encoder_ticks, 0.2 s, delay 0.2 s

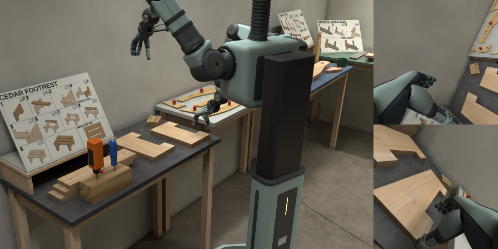R joints 103 -6 24 109 19 43 -5, 438 -48 61, 1 -1 -100, 96 29 1, 76, tips 13 -5 105, 18 83 106, 3 84 105, -10 84 102. L joints 160 30 29 112 41 -12 -18, 516 222 429, 0 0 -100, -100 0 0, 81, tips 13 10 103, 18 -89 104, 3 -89 105, -11 -90 102. Torso joints 807. Base. Camera -1019 1074 832, 75 -53 -38, -57 -82 2
3214,1984,2317,3294,2268,2543,1989,76,13,-5,105,18,83,106,3,84,105,-10,84,102,3869,2387,2375,3326,2514,1911,1845,81,13,10,103,18,-89,104,3,-89,105,-11,-90,102,807,0,0,2048

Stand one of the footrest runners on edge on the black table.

3163,1979,2285,3249,2220,2548,1954,76,13,-5,104,18,83,105,3,83,105,-10,84,102,3810,2371,2385,3288,2529,1859,1940,68,13,1,104,18,-79,105,3,-80,105,-11,-80,102,807,0,0,2048
